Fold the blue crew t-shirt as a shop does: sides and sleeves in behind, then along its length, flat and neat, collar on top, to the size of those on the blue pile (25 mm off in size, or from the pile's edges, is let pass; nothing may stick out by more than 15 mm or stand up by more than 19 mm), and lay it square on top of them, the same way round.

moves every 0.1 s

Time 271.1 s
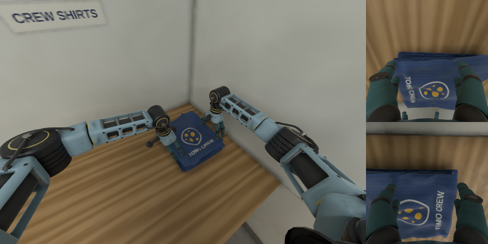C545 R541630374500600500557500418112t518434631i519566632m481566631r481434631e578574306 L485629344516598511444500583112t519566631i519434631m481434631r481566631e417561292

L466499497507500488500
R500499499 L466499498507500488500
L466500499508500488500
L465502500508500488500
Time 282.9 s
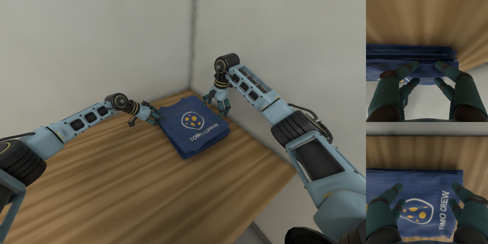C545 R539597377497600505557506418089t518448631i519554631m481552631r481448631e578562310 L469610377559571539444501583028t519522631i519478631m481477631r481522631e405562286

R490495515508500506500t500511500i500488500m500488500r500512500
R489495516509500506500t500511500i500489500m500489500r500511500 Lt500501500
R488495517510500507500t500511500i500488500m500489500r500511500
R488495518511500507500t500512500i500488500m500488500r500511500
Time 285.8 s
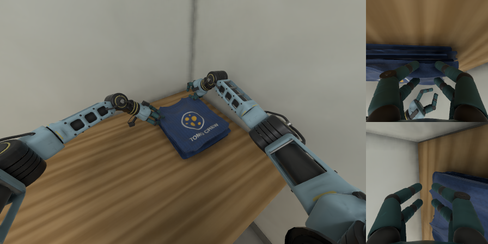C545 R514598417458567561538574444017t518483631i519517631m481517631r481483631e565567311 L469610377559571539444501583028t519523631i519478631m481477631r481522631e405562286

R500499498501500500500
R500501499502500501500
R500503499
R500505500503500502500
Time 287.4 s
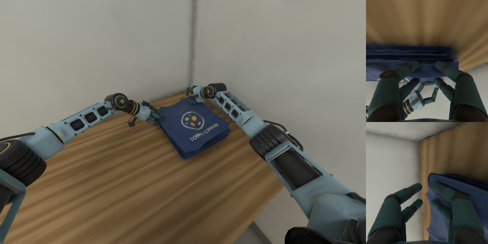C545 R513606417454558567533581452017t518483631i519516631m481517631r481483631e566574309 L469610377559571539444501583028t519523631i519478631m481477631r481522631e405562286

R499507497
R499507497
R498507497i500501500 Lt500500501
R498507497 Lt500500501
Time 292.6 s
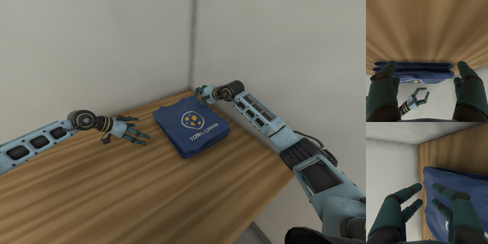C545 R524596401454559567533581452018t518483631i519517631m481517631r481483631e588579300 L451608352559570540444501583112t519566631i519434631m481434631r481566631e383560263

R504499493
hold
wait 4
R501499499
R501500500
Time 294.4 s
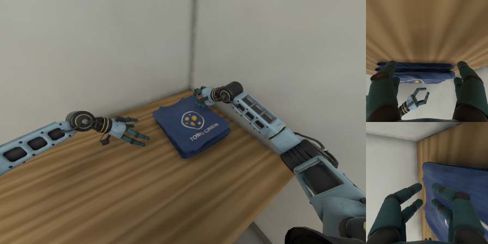C545 R520595397454559567533581452018t518483631i519517631m481517631r481483631e589580299 L450608351559570539444501583112t519566631i519434631m481434631r481566631e382560262

R479500489
R478500488
R477501488
R477503488
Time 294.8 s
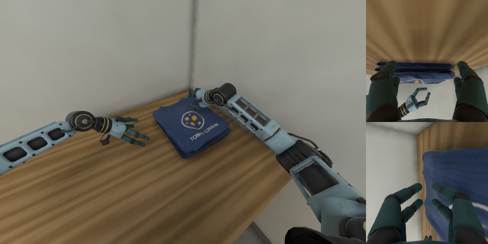C545 R513596394454559567533581451018t518483631i519517631m481517631r481483631e586581299 L450608351559570539444501583112t519566631i519434631m481434631r481566631e382560262

R478506489
R479508489
R481510490
R484510491
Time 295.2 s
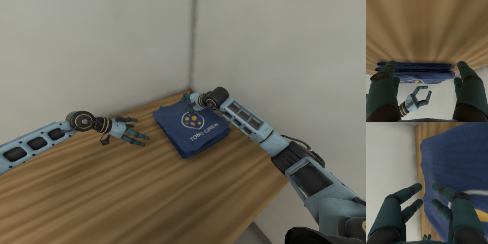C545 R507599391454559567533581451018t518483631i519517631m481517631r481483631e584583300 L450608351559570539444501583112t519566631i519434631m481434631r481566631e382560262

R487509492
R491506494
hold
hold
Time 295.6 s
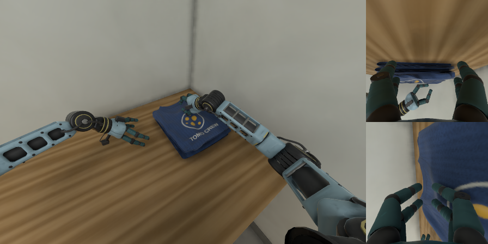C545 R504601390454559567533581451018t518483631i519517631m481517631r481483631e582584299 L450608351559570539444501583112t519566631i519434631m481434631r481566631e382560262

hold
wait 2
R501502499
R501504499
R501506499
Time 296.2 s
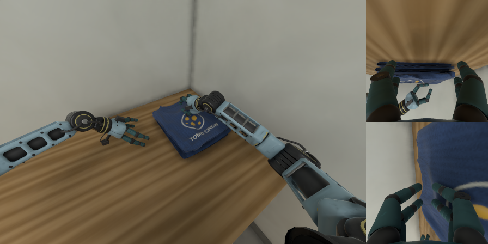C545 R504602389454559567533581451018t518483631i519517631m481517631r481483631e582585299 L450608351559570539444501583112t519566631i519434631m481434631r481566631e382560262

R501507499
R500507499
R500507499
R501507499
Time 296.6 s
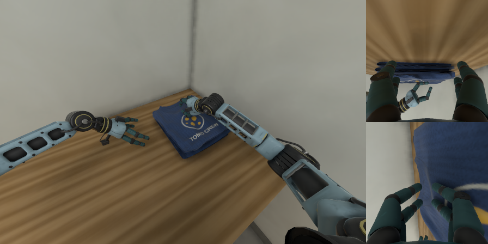C545 R504604389454559567533581451018t518483631i519517631m481517631r481483631e582586299 L450608351559570539444501583112t519566631i519434631m481434631r481566631e382560262

R501507499
R501508499
R501508499
R500508499
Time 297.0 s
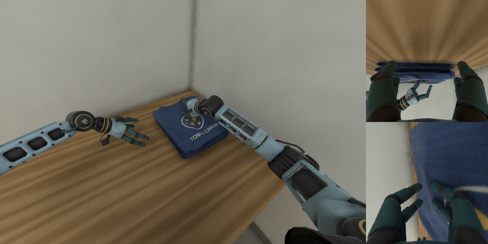C545 R504606390454559567533581451017t518483631i519516631m481516631r481483631e582586298 L450608351559570539444501583112t519566631i519434631m481434631r481566631e382560262

R500508499500500499500
R500508499i500501500
Ri500502500
R501505500m500503501
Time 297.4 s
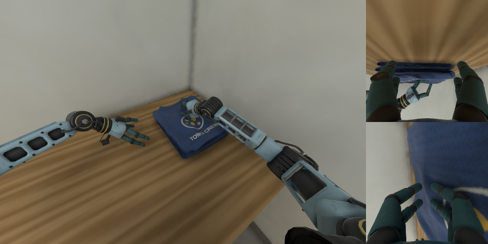C545 R504608390455559567534581451015t518483631i519514630m481514630r481483631e581587298 L450608351559570539444501583112t519566631i519434631m481434631r481566631e382560262

R501504500i500504501
Rm500505501
Ri500505501
Ri500506502m500506502
Rm500507502
Ri500507502
Rm500507502
Ri500507502m500508502
hold
Ri500508502m500509502
hold
Rm500509502
hold
Ri500508501m500509502
hold
Rm500509502
Ri500508502
Rm500510502
hold
Ri500508502
R501501499
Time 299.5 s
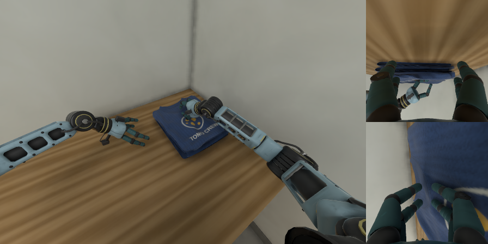C545 R504608390454559567534581452017t518483631i519517631m481516631r481483631e581587298 L450608351559570539444501583112t519566631i519434631m481434631r481566631e382560262

R501497499
R501492499i500508502
R501488499500500501500
R501485499
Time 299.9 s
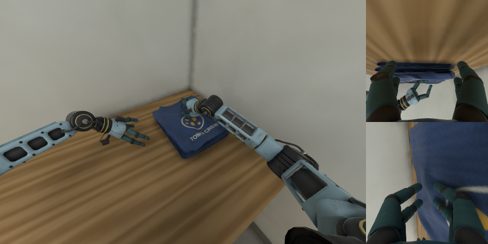C545 R504606390455559566534581451021t518483631i519521632m481521632r481483631e581586298 L450608351559570539444501583112t519566631i519434631m481434631r481566631e382560262

R501483499i500503501m500504501
R501484499i500500501m500501501
R501486500i500495499m500495499
R501490499i500494498m500493498
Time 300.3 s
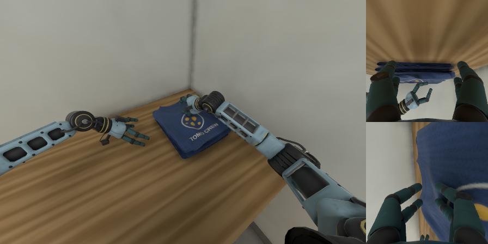C545 R504601390454559567533581451023t518483631i519522633m481523633r481483631e582585299 L450608351559570539444501583112t519566631i519434631m481434631r481566631e382560262

Ri500495498
Ri500497499m500496499
hold
hold
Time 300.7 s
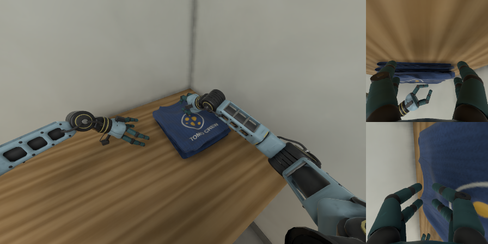C545 R504600390454559567533581451018t518483631i519517631m481517631r481483631e582584299 L450608351559570539444501583112t519566631i519434631m481434631r481566631e382560262

R502497504
R504495509
R507494514
R509493518501501501500
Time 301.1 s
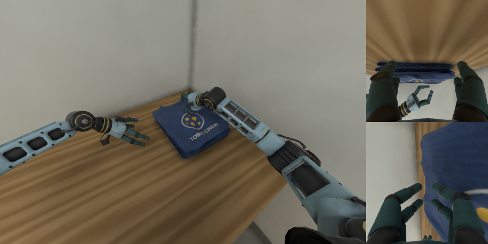C545 R505599393454559566533581451018t518483631i519517631m481517631r481483631e581583300 L450608351559570539444501583112t519566631i519434631m481434631r481566631e382560262

R510493520
R511493523
R512495524
R512496526501500500500
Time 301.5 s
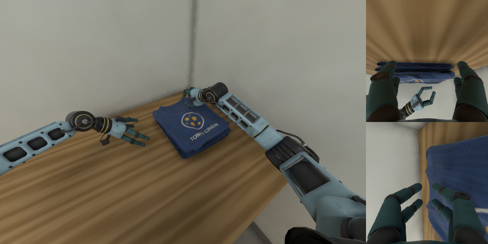C545 R509597400454558567532581452018t518483631i519517631m481517631r481483631e579581303 L450608351559570539444501583112t519566631i519434631m481434631r481566631e382560262

R512497526
R512499526
R512501526
R511503525
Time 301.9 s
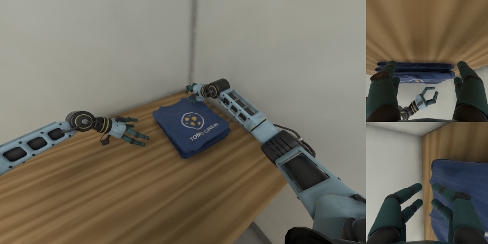C545 R512597409454558567532582452018t518483631i519517631m481517631r481483631e576577306 L450608351559570539444501583112t519566631i519434631m481434631r481566631e382560262

R510505523
R509506521
R509507519
R507506516
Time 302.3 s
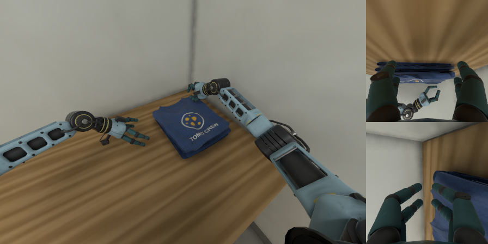C545 R515599416453558567532582452018t518483631i519517631m481517631r481483631e571574308 L450608351559570539444501583112t519566631i519434631m481434631r481566631e382560261

R505504510
hold
hold
hold
hold
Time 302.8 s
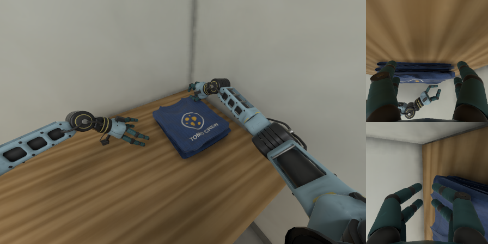C545 R516600418454558567532582452018t518483631i519517631m481517631r481483631e568573309 L450608351559570539444501583112t519566631i519434631m481434631r481566631e382560261

hold
R500502498
R500504498
R500506497
R499507497501500500500
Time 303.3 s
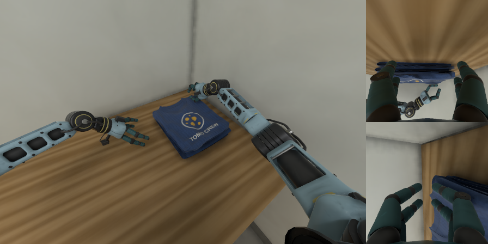C545 R516601418454558567532582452018t518483631i519517631m481517631r481483631e568573309 L450608351559570539444501583112t519566631i519434631m481434631r481566631e382560261

R499507497
R499507498
R499507498
R499507497
